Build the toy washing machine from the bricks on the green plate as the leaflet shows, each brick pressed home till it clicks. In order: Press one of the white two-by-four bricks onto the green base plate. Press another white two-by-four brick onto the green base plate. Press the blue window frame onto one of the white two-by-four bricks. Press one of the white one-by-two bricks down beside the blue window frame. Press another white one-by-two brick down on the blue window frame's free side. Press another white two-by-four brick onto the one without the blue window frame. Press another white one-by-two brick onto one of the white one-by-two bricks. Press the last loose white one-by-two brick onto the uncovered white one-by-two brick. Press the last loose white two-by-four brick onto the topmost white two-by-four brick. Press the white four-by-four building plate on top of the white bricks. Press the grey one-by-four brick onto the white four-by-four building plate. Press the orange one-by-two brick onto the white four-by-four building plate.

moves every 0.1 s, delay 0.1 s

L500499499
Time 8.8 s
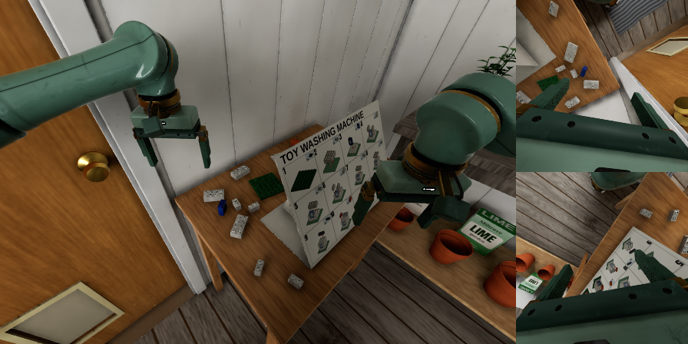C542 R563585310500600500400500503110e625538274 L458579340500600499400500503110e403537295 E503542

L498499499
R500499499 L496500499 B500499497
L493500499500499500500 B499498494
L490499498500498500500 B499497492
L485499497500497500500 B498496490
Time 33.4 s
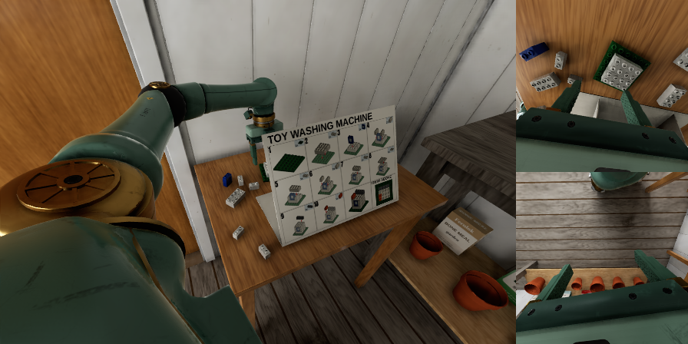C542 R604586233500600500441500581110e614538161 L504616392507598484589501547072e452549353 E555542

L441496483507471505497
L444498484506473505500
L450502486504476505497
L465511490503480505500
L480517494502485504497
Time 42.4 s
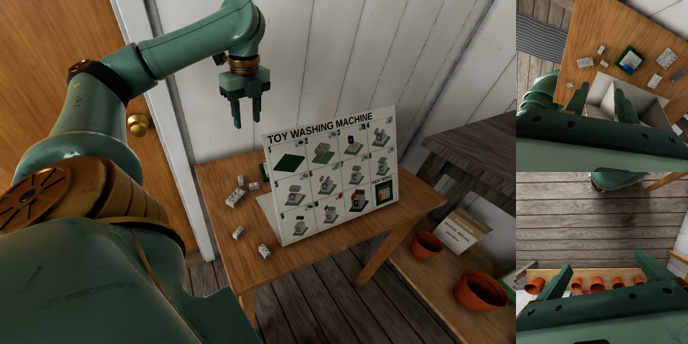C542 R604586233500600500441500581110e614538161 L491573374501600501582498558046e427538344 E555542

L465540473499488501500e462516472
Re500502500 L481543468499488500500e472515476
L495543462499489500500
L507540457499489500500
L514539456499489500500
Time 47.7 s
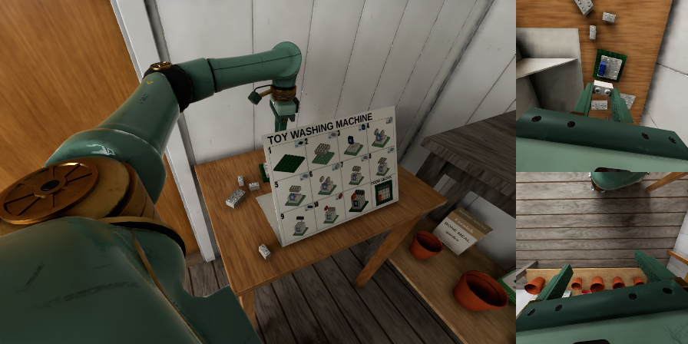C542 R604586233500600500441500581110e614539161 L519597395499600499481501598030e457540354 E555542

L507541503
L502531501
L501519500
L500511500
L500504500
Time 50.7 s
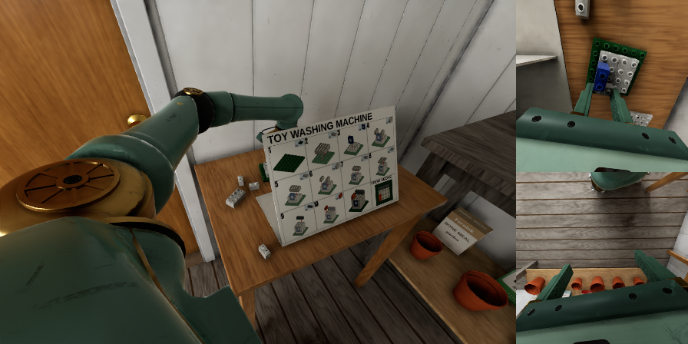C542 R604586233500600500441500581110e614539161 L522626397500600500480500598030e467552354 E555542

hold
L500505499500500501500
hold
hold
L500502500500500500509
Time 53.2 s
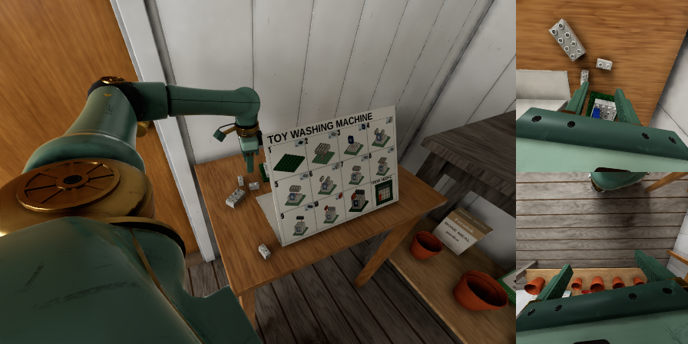C542 R604586233500600500441500581110e614539161 L490619386500600501477499597046e433545347 E555542

L485521495
L495514498
L498505499
hold
hold
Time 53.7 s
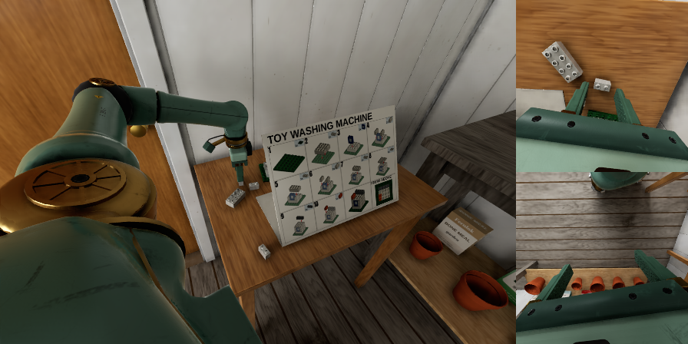C542 R604586233500600500441500581110e614539161 L484626384500600500476500597046e428545345 E555542

L499503500
L499508501
L499511500
L500511500
L500510500
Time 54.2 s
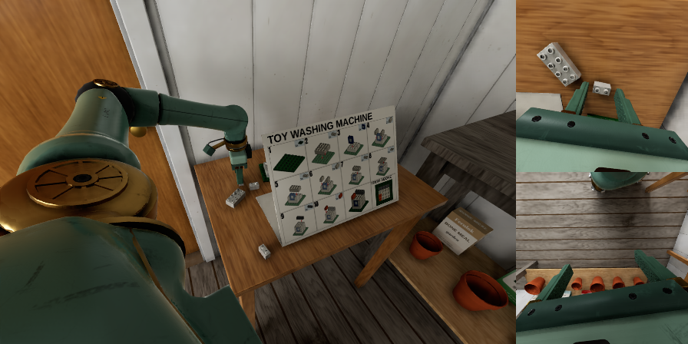C542 R604586233500600500441500581110e614539161 L484629384500600500477500597046e429545345 E555542

L500509500
L500506500
L500504500
hold
hold
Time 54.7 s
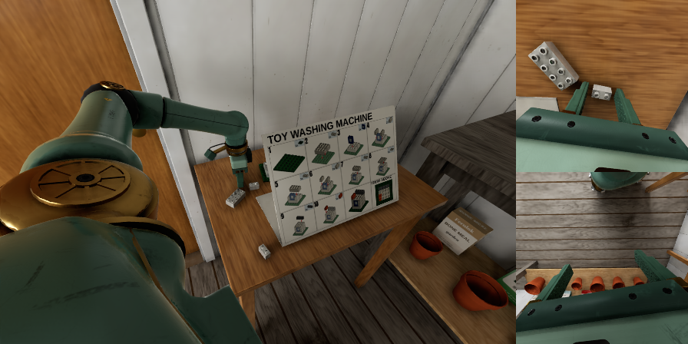C542 R604586233500600500441500581110e614539161 L484633384500600500476500597046e431547346 E555542

hold
L500499499500499500460
L500499499500499500460
L499499500500500500460
L499500500500500500490
L500497500500500500490
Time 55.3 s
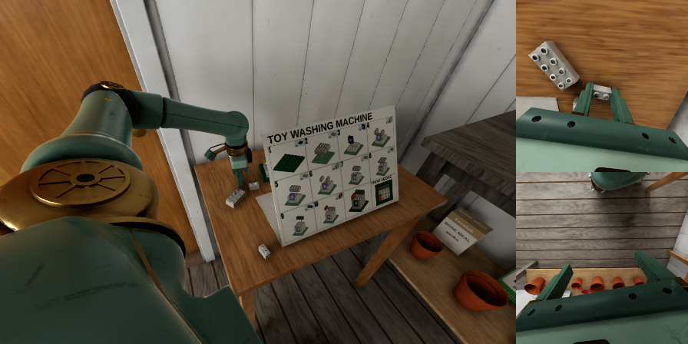C542 R604586233500600500441500581110e614539161 L484633384500600500476500597031e430547346 E555542

L500493500500500500490
L500487500
L499483499
L504477501
L511471504500501500500
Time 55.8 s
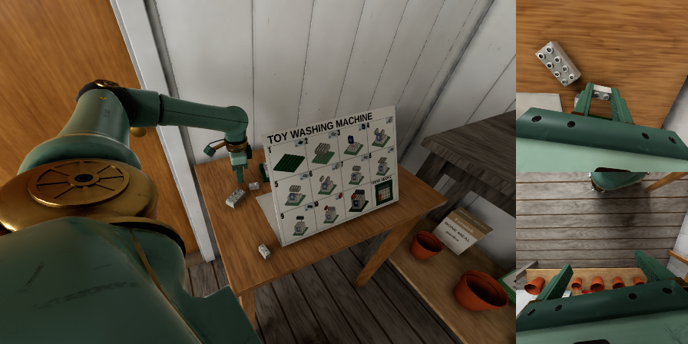C542 R604586233500600500441500581110e614539161 L484628384500600500476500597030e429545345 E555542

L523469508500502500500
L534474512e526499512
L540479515500501500500
L540480516500502500500
L533487512
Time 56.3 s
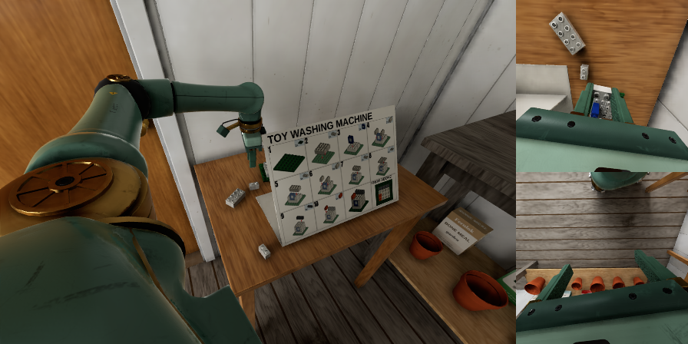C542 R604586232500600500441500581110e614539161 L497614389500600500478500598030e438544349 E555542

L524497509501501500500
L514504505
L506506502
L501504500
hold
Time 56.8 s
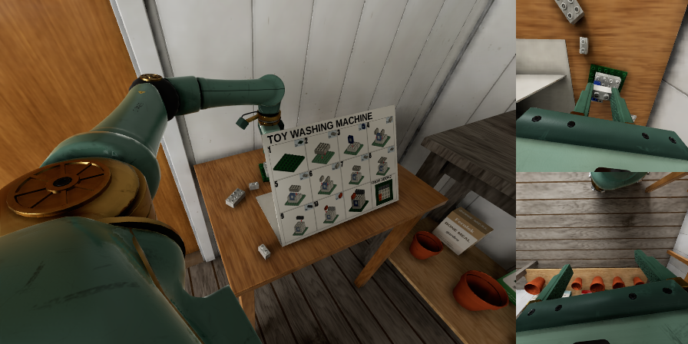C542 R604586232500600500441500581110e614539161 L508613394500600500480500598030e449545352 E555542

hold
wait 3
L499502500
L498506500
L499514500
L499519500
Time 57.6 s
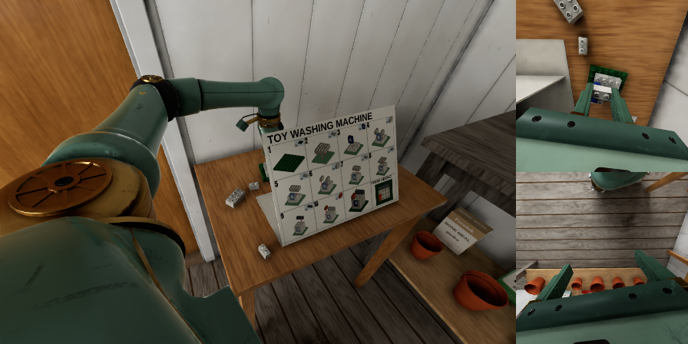C542 R604586232500600500441500581110e614539161 L508615394500600500480500598030e449546353 E555542

L500520500
L500516500
L500510499
L500505499
L500502500
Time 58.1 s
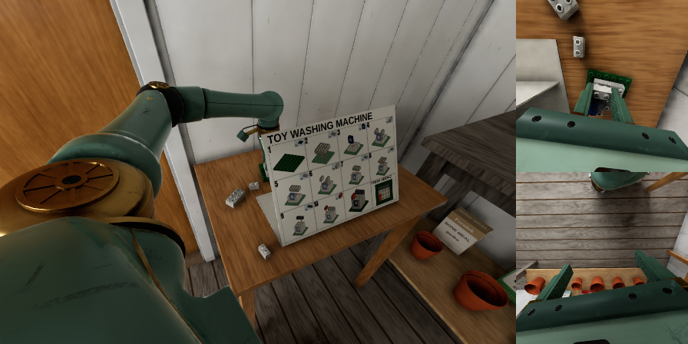C542 R604586232500600500441500581110e614539161 L508623394500600500480500598030e451549353 E555542

L500501500
hold
hold
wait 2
L500500500500499500500
L500502500
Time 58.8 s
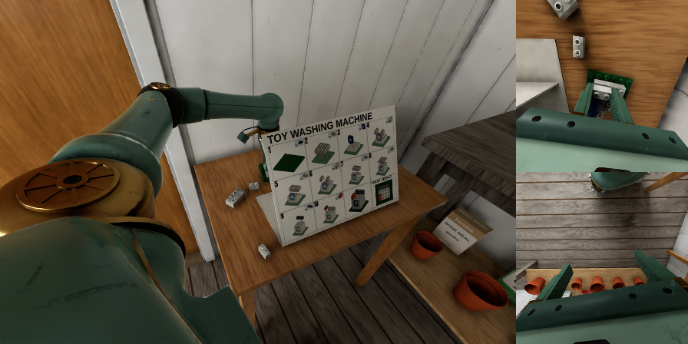C542 R604586232500600500441500581110e614539161 L508624394500600500480500598030e451549353 E555542

L500504499
L500506499
L500507500
L500506500
hold
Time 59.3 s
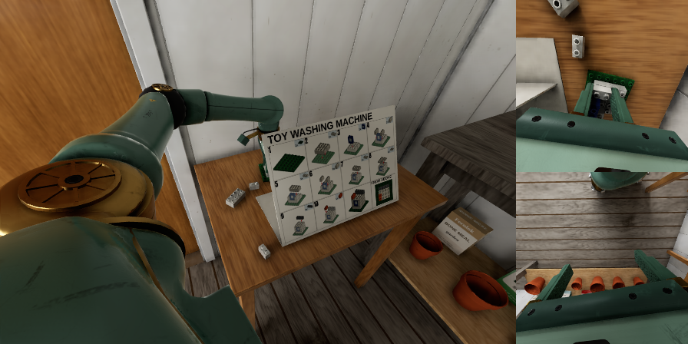C542 R604586233500600500441500581110e614539161 L508626394500600500479500598030e452550353 E555542

hold
L500502500500500500509
L499500500
hold
L500499500500500500515
L500499499500500500508
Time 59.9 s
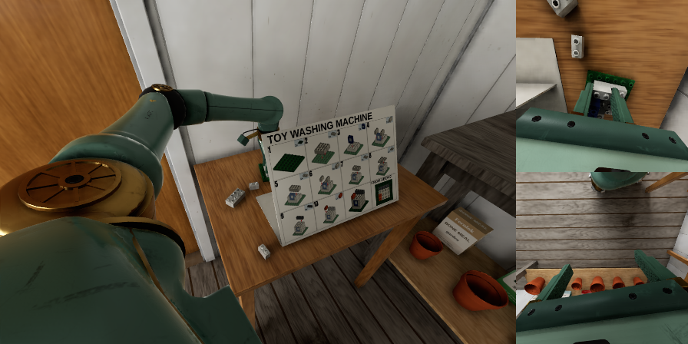C542 R604586232500600500441500581110e614539161 L508626394500600500479500598031e452550353 E555542

L500499499500500500497
hold
L500498500500500500497
L500493500
L500485500
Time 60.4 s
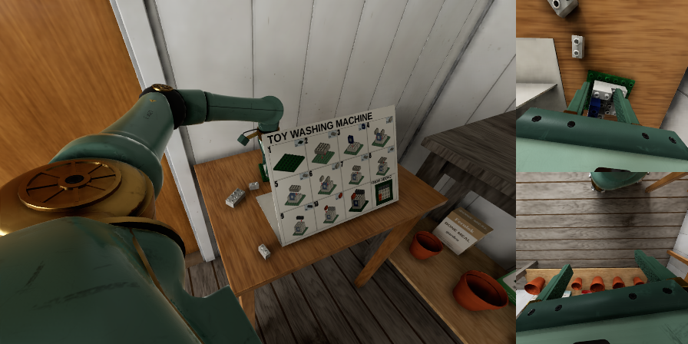C542 R604586232500600500441500581110e614539161 L508626394500600500479500598043e452550353 E555542

L499477500
L498471498500501500500
L492470491500508500500
L485474483500517500538
L475489473500522500500
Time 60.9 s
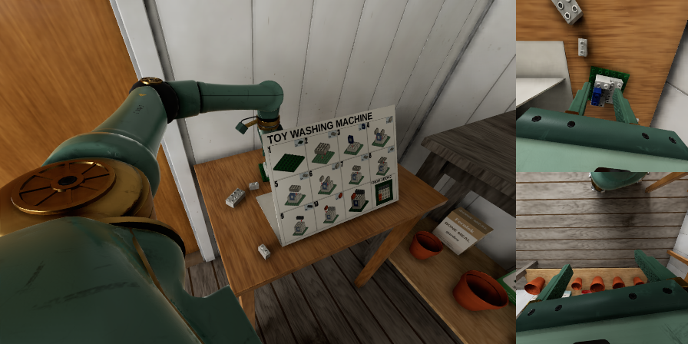C542 R604586232500600500441500581110e614539161 L507614392500600500483500599040e447546352 E555542

L468506465500524501500
L464515460500525501500
L464515459499526500500
L466516462499524500500
L470518467499522501500
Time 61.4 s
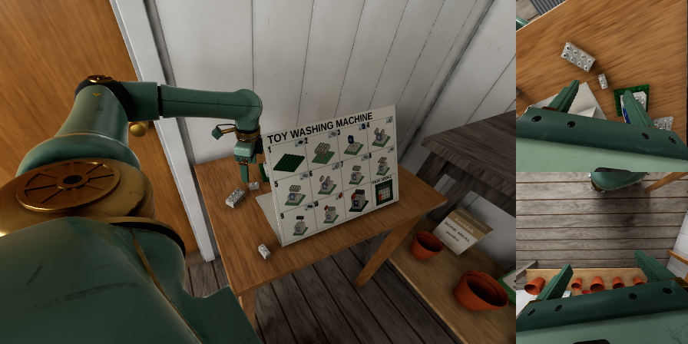C542 R604586232500600500441500581110e614539161 L491616374500600501526499597078e427543344 E555542

L479521477499518501500
L489520488499513500500
L496513495499507500500
hold
L499500499
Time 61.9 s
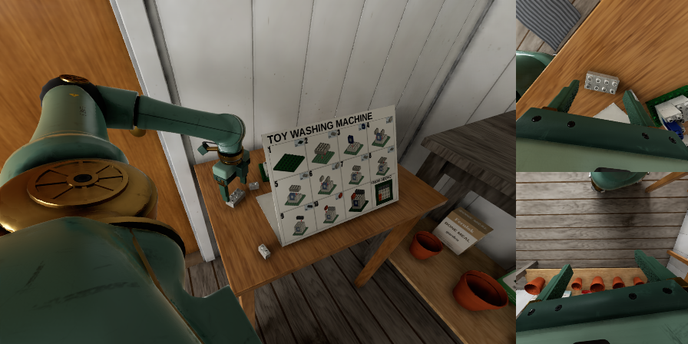C542 R604586232500600500441500581110e614539161 L483625364500600500552500585078e420542340 E555542

hold
L500501500
L500505500
L499509499
L499511499
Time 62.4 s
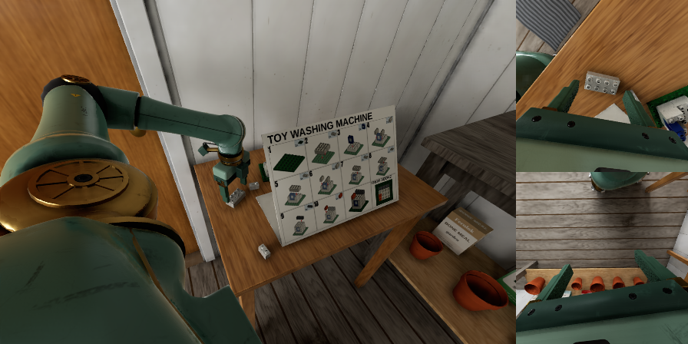C542 R604586232500600500441500581110e614539161 L483626364500600500552500585078e421542340 E555542

L500511500
L500510500
L500509500
L500506499
L500504500501500500460
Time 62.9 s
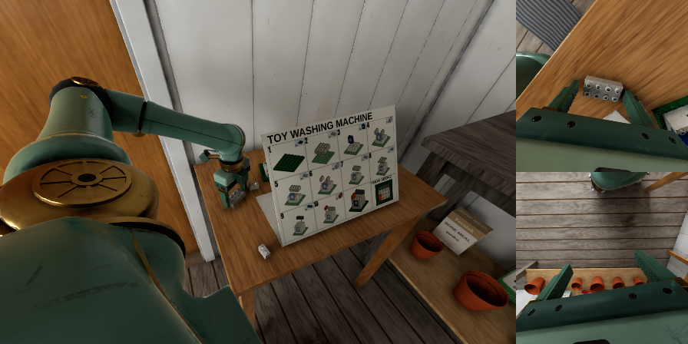C542 R604586232500600500441500581110e614539161 L482632364500600500552500585078e422543341 E555542

L500502500501500500460
L500500500500500500460
L500500499500500500490
L500499500500500500490
L500496500500500500490
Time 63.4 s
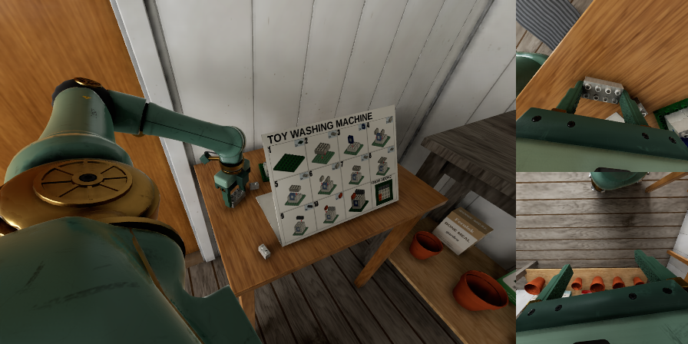C542 R604586232500600500441500581110e614539161 L482633364500600500552500585062e423544341 E555542

L500491500
L499485499
L499481501500498500500
L501482509500488500500
L502485517499476500500
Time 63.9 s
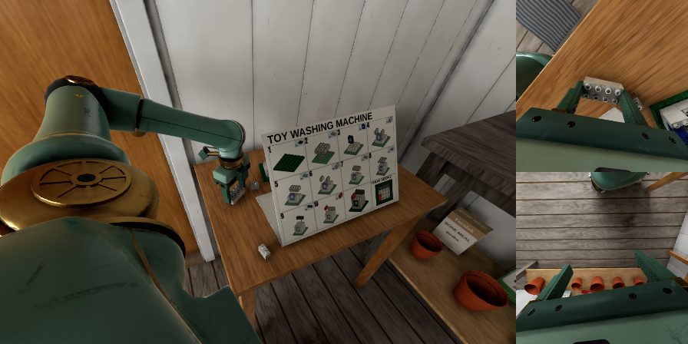C542 R604586232500600500441500581110e614539161 L482627364500600500551500586062e421542340 E555542

L504487523499469500500
L506487525500467499500
L507486525501466500500
L509484524500465500500
L511483523500465500500
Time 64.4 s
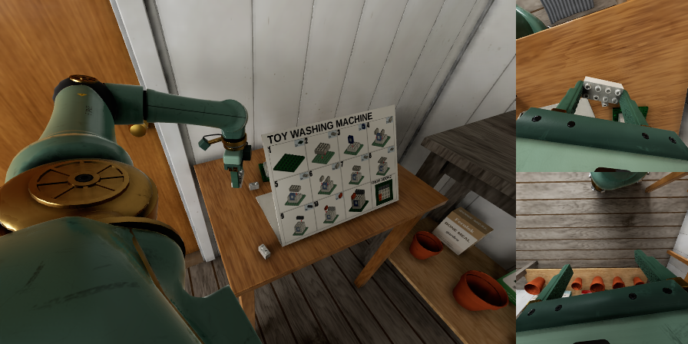C542 R604586232500600500441500581110e614539161 L485620375500600500501500600062e424543342 E555542

L512483522500466500500
L513483521500466500500
L513483521501465499500e517499509
L515485520501465500500e520497509
L517486520500466500500e524497510
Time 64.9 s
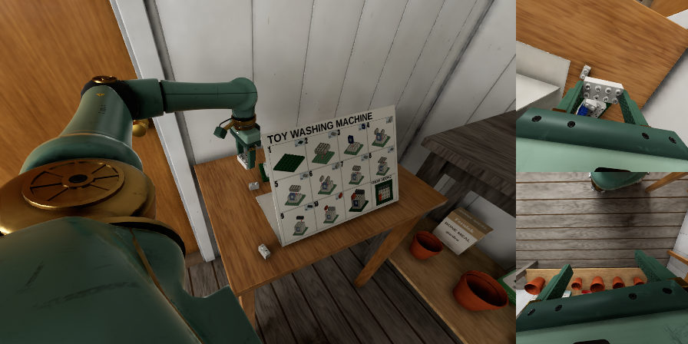C542 R604586232500600500441500581110e614539161 L491611387500600500441500581062e432544347 E555542

L520490519500466500500
L522494518501465499500
L524501515501465499500
L525506513500466500500
L524510511500468500500
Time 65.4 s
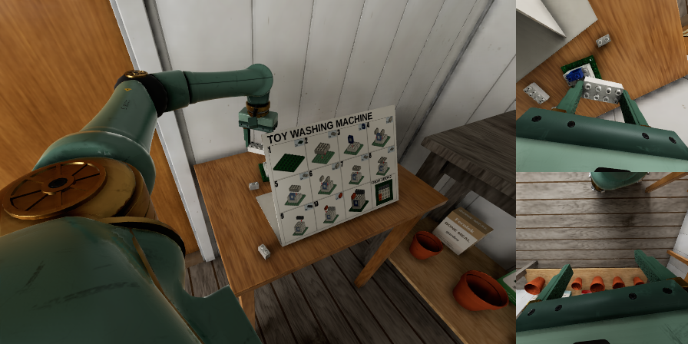C542 R604585232500600500441500581110e614539161 L501607398500600500404500530062e446544352 E555542

L522511509501471499500
L517509506501477499500
L512507504500483500500
L508505503500490500500
L505504502
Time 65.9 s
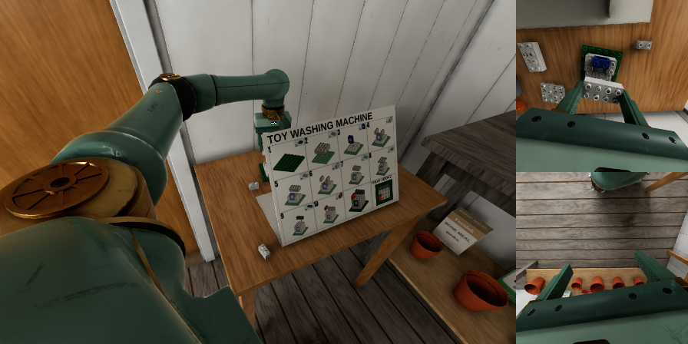C542 R604585232500600500441500581110e614539161 L512612402500600500402500483062e459546354 E555542

hold
L501500500
hold
hold
hold
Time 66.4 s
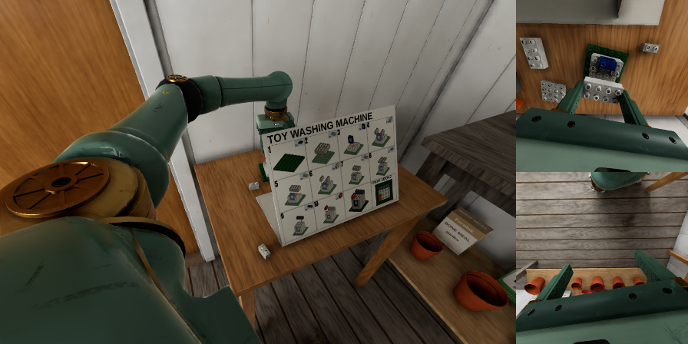C542 R604586232500600500441500581110e614539161 L513613403500600500402500480062e461546354 E555542

L499502500499500501500
L499506501
L499514501499500501500
L499519501
L499519500
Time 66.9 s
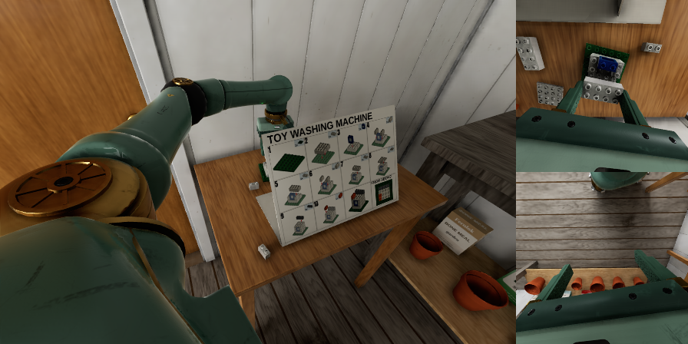C542 R604586232500600500441500581110e614539161 L513618403498600498402498480062e463547354 E555542

L500516500
L500510499
L500505499
L500502499
hold
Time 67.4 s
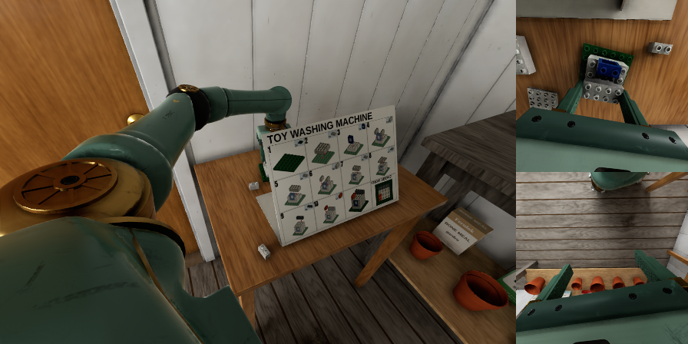C542 R604586232500600500441500581110e614539161 L513624403499600498402498480062e465551354 E555542

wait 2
L499500500
L499501500
L500503500
L500504499
L500507499
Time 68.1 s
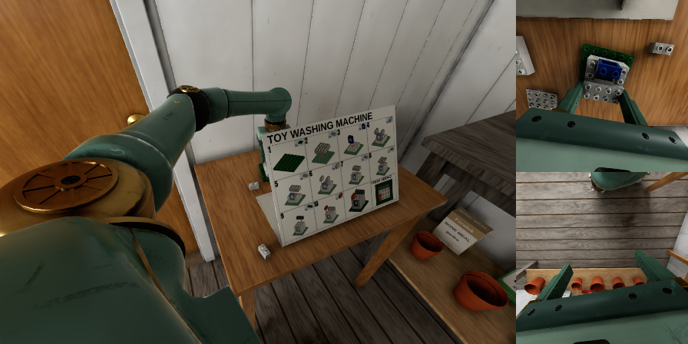C542 R604586232500600500441500581110e614539161 L513625403499600498402498480062e465551354 E555542

L499509500
L499512500
L499514500
L499514500
L499512500
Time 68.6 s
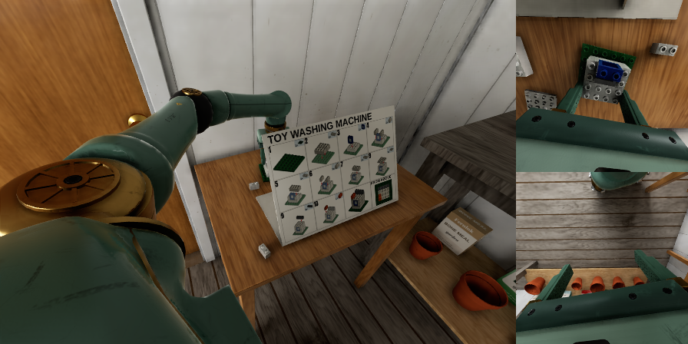C542 R604586233500600501441500581110e614539162 L513627404499600499402499480063e466552354 E555542

hold
hold
L499506500500500500509
L499501500
L499498500500500500509
L499498500500500500514
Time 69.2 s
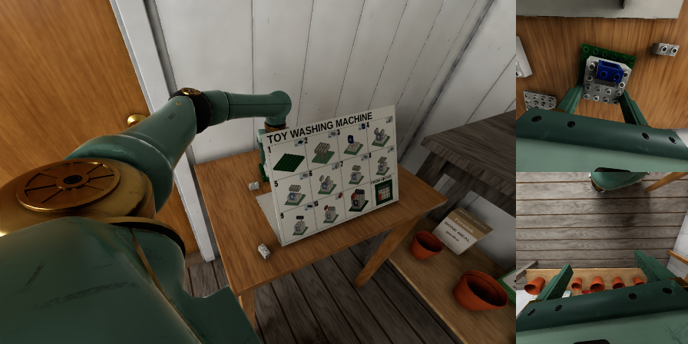C542 R604586232500600500441500581110e614539161 L513627403499600499402499480063e465552354 E555542

L500498499500500500508
L500499499500500500497
hold
L499498500500500500497
L500492500
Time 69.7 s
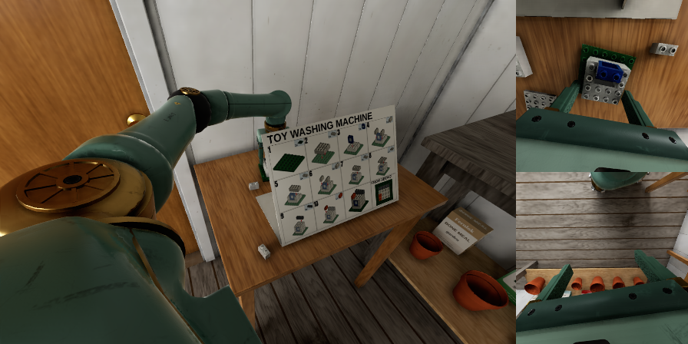C542 R604585232500600500441500581110e614539161 L513626403499600499402498480074e465552354 E555542

L500485500e498490501
L500477499
L497473499
L482481497500498500500
L465492495500497499500
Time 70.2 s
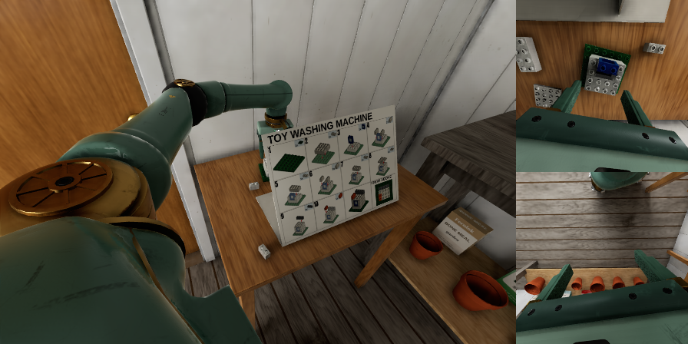C542 R604586232500600500441500581110e614539161 L513618403499600499402498480072e463548354 E555542

L454499490500496499500
L453501484500496499497
L463504472500496500509
L477507461500497500497
L495513459500498500500
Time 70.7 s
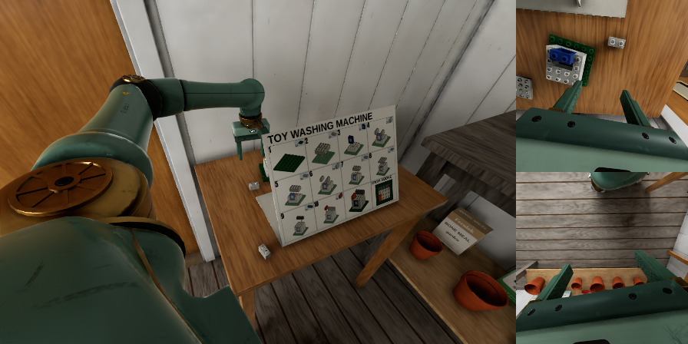C542 R604586232500600500441500581110e614539161 L493617395500600500404500473071e439545350 E555542

L508518464
L514518473499499500509
L513515482499500500497
L508508491500500499497
L502503497500500499497
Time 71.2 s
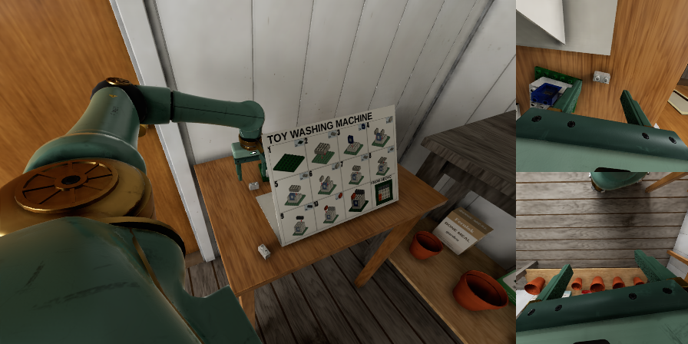C542 R604586232500600500441500581110e614539161 L496624379500600500404500471066e435546348 E555542

hold
L499500500500500500497
L500499500
L500499500500500500497
hold
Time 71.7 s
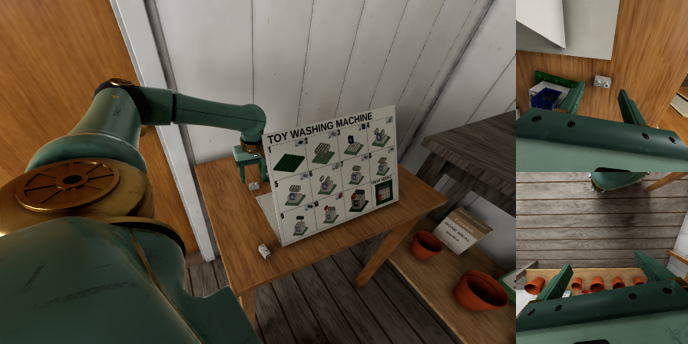C542 R604586232500600500441500581110e614539161 L496625379500600500404500471060e435546348 E555542

L500500499500500500497
hold
L500500500500500500497
hold
L499500500500500500495
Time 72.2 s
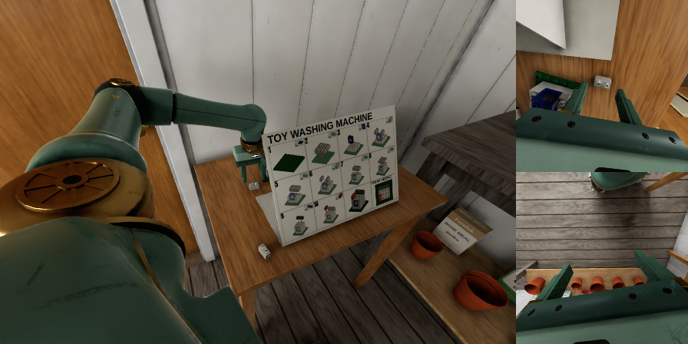C542 R604586232500600500441500581110e614539161 L496625379500600500404500471051e435546348 E555542

L499504500
L499508501500499500500
L500511501
L500511500
L500510499
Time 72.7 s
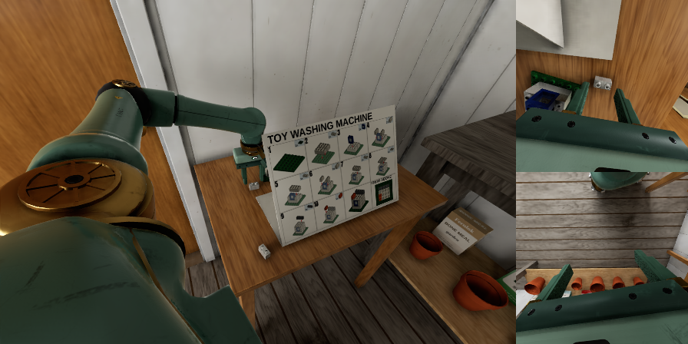C542 R604586232500600500441500581110e614539161 L496628379500600500405500470046e436547348 E555542

L499509499
L499506500
L500504500500500500460
L500502500500500500460
L500500499500500500460
